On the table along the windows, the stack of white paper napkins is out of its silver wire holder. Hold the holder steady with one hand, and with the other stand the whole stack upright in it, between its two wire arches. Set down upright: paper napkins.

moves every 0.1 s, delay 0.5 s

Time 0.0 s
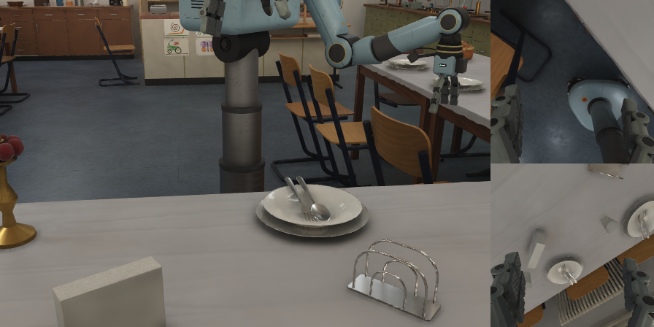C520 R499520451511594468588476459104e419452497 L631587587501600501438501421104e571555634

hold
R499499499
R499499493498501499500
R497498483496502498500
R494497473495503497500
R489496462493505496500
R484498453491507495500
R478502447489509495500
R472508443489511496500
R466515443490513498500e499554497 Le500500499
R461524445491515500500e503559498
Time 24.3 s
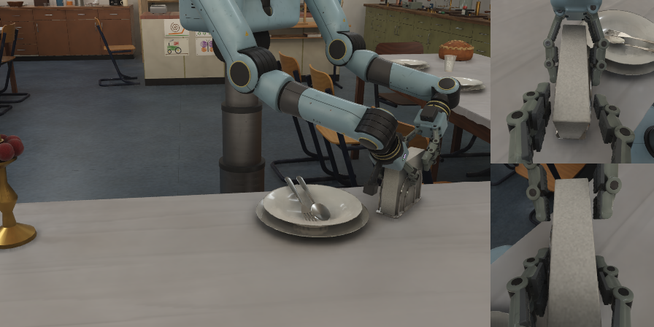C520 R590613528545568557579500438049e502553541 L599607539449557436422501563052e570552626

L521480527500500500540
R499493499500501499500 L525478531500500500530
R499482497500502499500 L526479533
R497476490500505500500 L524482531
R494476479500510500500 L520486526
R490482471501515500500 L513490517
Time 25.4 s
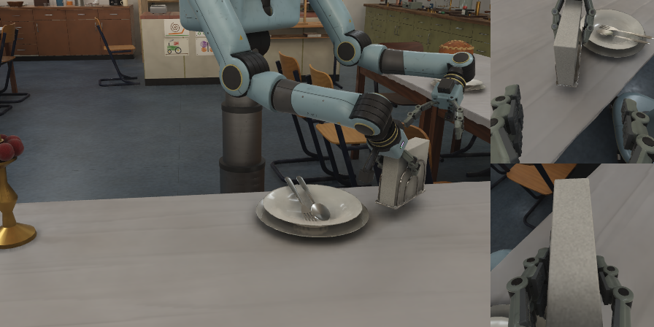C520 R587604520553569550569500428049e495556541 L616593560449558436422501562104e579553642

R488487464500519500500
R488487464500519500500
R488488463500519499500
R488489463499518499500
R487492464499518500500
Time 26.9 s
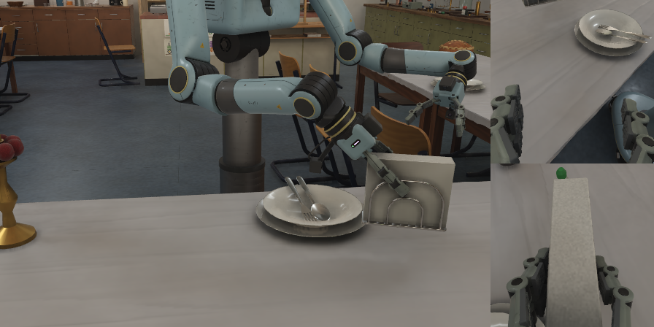C520 R569592462571568481474500403049e469557527 L616593561449558436422500563104e579553642

R489522472500514500500
R492534481500510500500
R496540492
R498537499500502501500
R499529502
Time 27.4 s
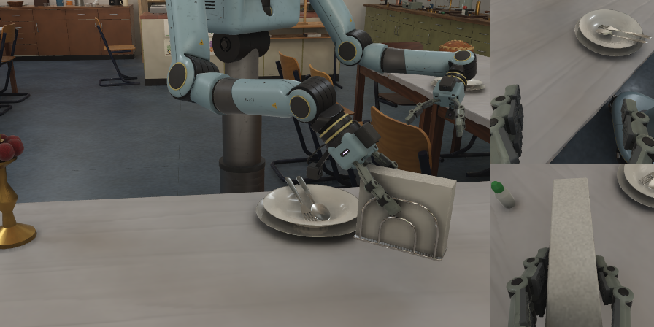C520 R562593443561568459444500417049e471555523 L616593561449558436422501563104e579553642

R500517502
R500507502
hold
hold
hold
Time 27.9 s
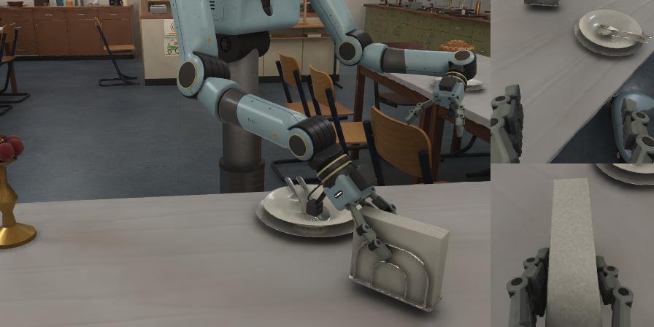C520 R560611437556568454436501423049e476554523 L616593561449558436422500563104e579553642

R500500500499500500517
hold
R499500501
hold
R496496503500500500538
R490488508
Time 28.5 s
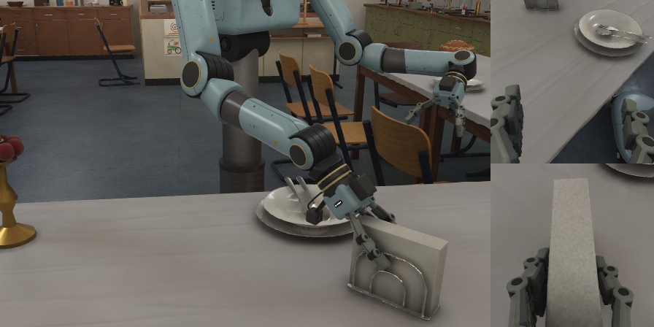C520 R560613438556569454436500423049e477553523 L616593561449558436422500563104e579553642

R482481515
R476475520
R472474524
R470476525
R472480524
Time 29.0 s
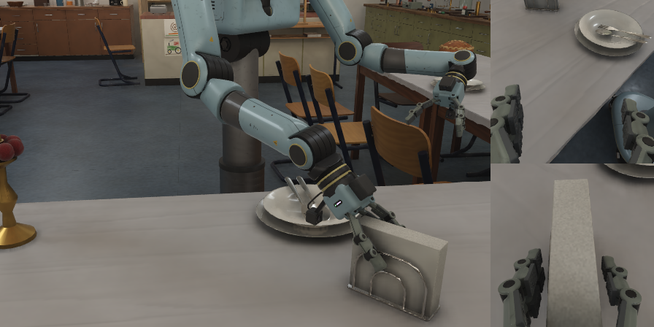C520 R559612438556568453436500423077e474555524 L616593561449557436422500563104e579553642

R476483520
R484489514
R492495506
hold
hold
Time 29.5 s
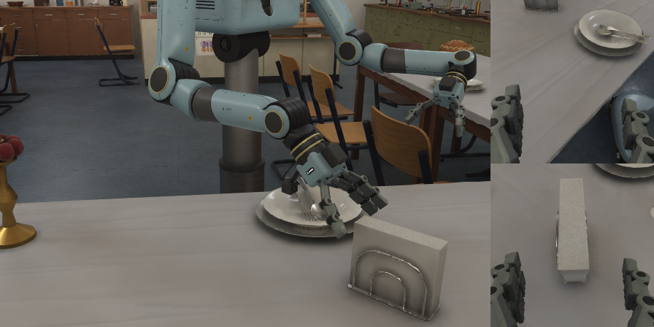C520 R546600450556568453436499423104e452558531 L616593561449557436422500563104e580553642

R500500500
hold
hold
hold
hold
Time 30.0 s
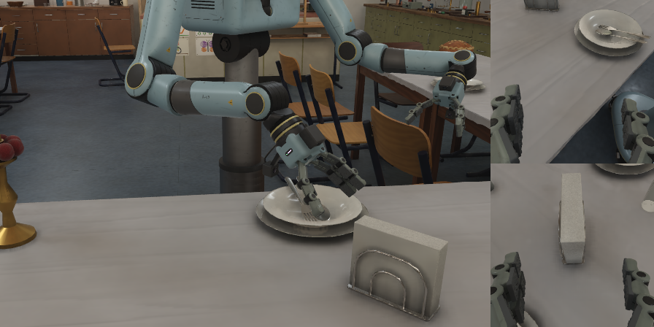C520 R540596454556568453436500423104e446558531 L616593561449557436422500563104e580553642

hold
hold
hold
hold
hold
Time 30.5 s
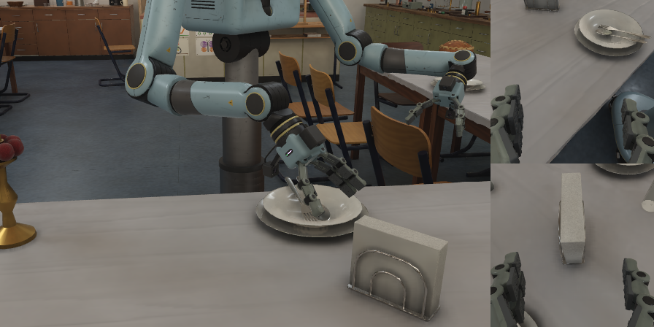C520 R540596454556568453436500423104e446558531 L616593561449558436422500563104e579553642

hold
hold
hold
hold
hold
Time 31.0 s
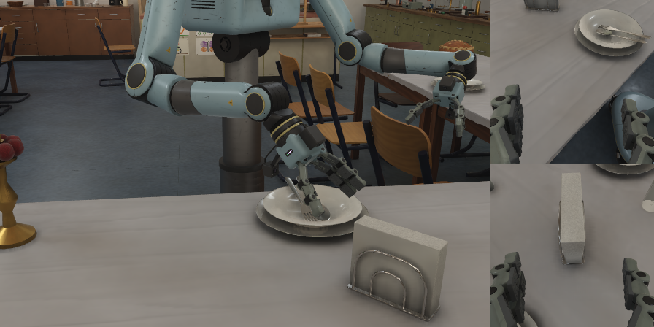C520 R540596454556568453436500423104e446558531 L616593561449558436422501563104e579553642

done
